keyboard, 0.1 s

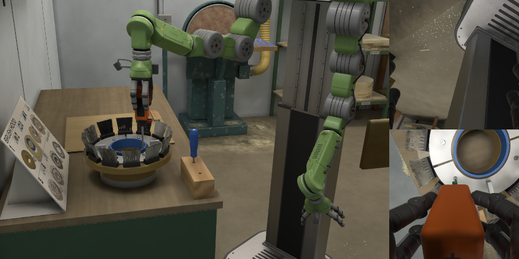R -165 436 1309, -2 100 -3, 7 3 100, 35, tips 18 -25 146, 18 26 146, -18 25 145, -18 -25 146. L 519 933 1397, 38 85 37, -89 23 38, 126, tips 18 74 147, 18 -74 147, -18 -74 147, -18 74 147. Base. Camera 1577, 1 37 93, 100 -2 0

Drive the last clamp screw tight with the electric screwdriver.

R> f5 x15
